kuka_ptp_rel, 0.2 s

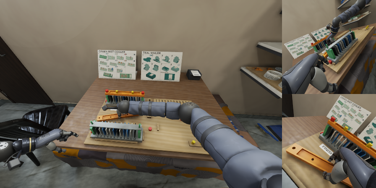R joints 66 11 -89 77 33 -61 83, 607 58 841, 0 20 -98, 100 0 0, 20, tips 15 22 124, 15 69 125, 6 44 64, -10 41 57, -21 41 52. L joints 3 78 -29 101 138 -38 -66, 436 315 882, 2 -43 -90, -69 65 -32, 47, tips 15 -4 124, 15 -88 126, 6 -43 74, -10 -40 66, -22 -39 59. Torso joints 718. Base. Head -10 41. Camera 133 -15 1438, 74 -13 -66, -18 -98 0

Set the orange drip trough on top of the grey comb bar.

R: PTP_REL {A1 1.79, A2 0.41, A3 1.81, A4 3.18, A5 1.09, A6 -4.71, A7 1.09}
R: GRIP(4.9)
L: GRIP(46.7)
